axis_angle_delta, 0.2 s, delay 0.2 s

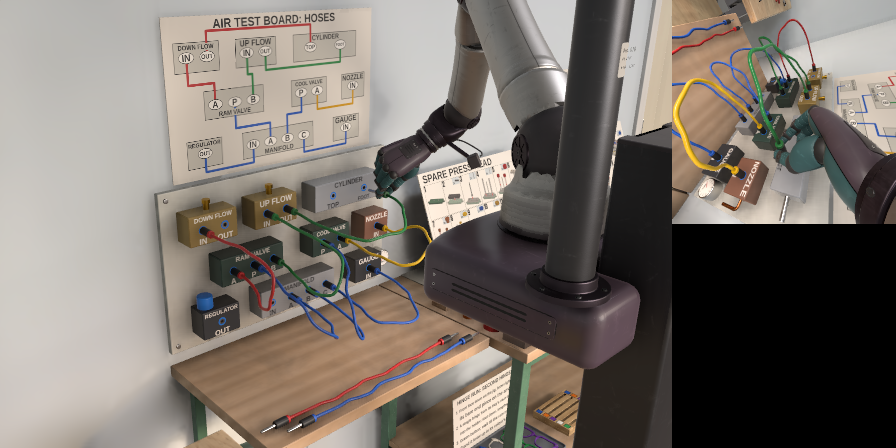R 590 -213 1149, 57 0 -82, 0 100 0, 2, tips 15 36 124, 16 59 125, 7 45 63, -10 43 56, -22 42 51. Base. Camera -405 790 1604, 71 -61 -35, -66 -75 0

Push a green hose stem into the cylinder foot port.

position: 1.5 -0.3 -0.2; rotation: -0.04 -0.97 0.24 3.6; gripper: 0.0; thumb: 0.3 2.0 -0.7; index: 0.3 -1.8 -0.7; middle: 0.0 0.0 0.1; ring: 0.0 -0.1 0.0; little: 0.0 0.0 0.0
base: 0.0 0.0 0.0
